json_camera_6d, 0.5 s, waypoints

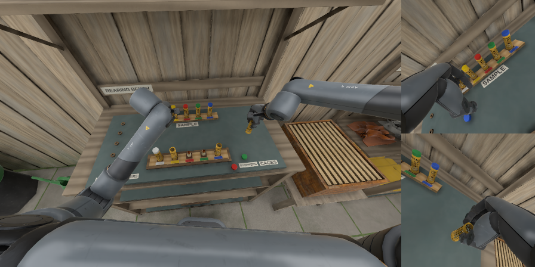R 245 -50 639, 0 60 80, 4 -80 60, 20, tips 17 27 124, 25 63 125, 6 63 125, -13 40 60. L -153 -61 626, 0 61 80, 3 80 -60, 17, tips 17 -23 123, 26 -70 125, 6 -44 75, -13 -40 67. Base. Head 3 53. Camera 622, 0 -60 -80
{"right": {"position": [0.245, -0.050, 0.639], "rotation": [-0.999, -0.037, 0.023, 0.043, -0.800, 0.598], "gripper": 0.020, "thumb": [0.017, 0.027, 0.124], "index": [0.025, 0.063, 0.125], "middle": [0.006, 0.063, 0.125], "ring": [-0.013, 0.040, 0.060]}, "left": {"position": [-0.153, -0.061, 0.626], "rotation": [0.999, -0.028, 0.017, 0.032, 0.796, -0.605], "gripper": 0.017, "thumb": [0.017, -0.023, 0.123], "index": [0.026, -0.070, 0.125], "middle": [0.006, -0.044, 0.075], "ring": [-0.013, -0.040, 0.067]}, "base": [0.000, 0.000, 0.000], "head": [0.054, 0.924]}

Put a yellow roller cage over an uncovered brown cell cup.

{"right": {"position": [0.143, -0.045, 0.569], "rotation": [-0.999, 0.040, -0.035, -0.053, -0.798, 0.601], "gripper": 0.005, "thumb": [0.018, 0.035, 0.122], "index": [0.025, 0.060, 0.124], "middle": [0.006, 0.060, 0.123], "ring": [-0.013, 0.042, 0.058]}, "left": {"position": [-0.192, -0.082, 0.642], "rotation": [0.999, -0.027, 0.019, 0.033, 0.798, -0.602], "gripper": 0.017, "thumb": [0.017, -0.023, 0.123], "index": [0.026, -0.070, 0.125], "middle": [0.006, -0.044, 0.075], "ring": [-0.013, -0.040, 0.066]}, "base": [0.000, 0.000, 0.000], "head": [0.057, 0.924]}
